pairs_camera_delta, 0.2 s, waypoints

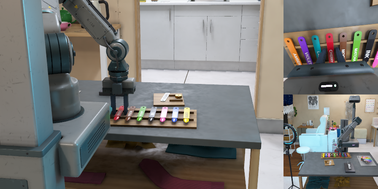R -79 60 1435, 2 96 30, 99 2 -14, 31. Base. Camera 508, -2 -95 -30

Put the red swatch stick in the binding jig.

position x=+0 y=+1 z=+0 rotation rx=+0.1 ry=+0.0 rz=+0.0 grip=+1 | base forward=+0 left=+0 turn_left=+0.0
